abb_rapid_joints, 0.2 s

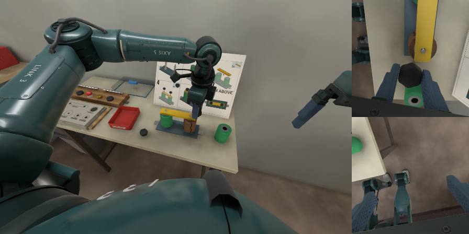R joints 119 63 -96 116 -69 102 -125, 373 -266 247, -1 0 -100, 0 -100 0, 110. L joints 103 21 -98 95 -79 85 152, 448 37 149, 1 -1 -100, 98 -19 1, 34. Torso joints 388. Base. Head 16 46. Camera 107 22 467, 67 19 -72, 27 -96 0
T_ROB_R: MoveAbsJ [118.8,62.6,-96.1,116.2,-69.1,101.9,-125.0], vmax, fine, tool0;
T_ROB_R: g_MoveTo 110.0;
T_ROB_L: MoveAbsJ [102.7,20.6,-97.9,95.0,-78.7,85.2,152.5], vmax, fine, tool0;
T_ROB_L: g_MoveTo 33.9;
Set_torso [387.9];
Set_base [0.0,0.0,0.0];
Set_head [15.9,46.1];

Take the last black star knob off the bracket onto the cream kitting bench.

T_ROB_R: MoveAbsJ [118.8,62.5,-96.1,116.1,-69.1,101.9,-125.0], vmax, fine, tool0;
T_ROB_L: MoveAbsJ [101.7,15.9,-97.1,97.8,-79.1,84.1,151.5], vmax, fine, tool0;
T_ROB_L: g_MoveTo 1.9;
Set_base [-0.2,0.1,0.0];
Set_head [15.8,46.0];
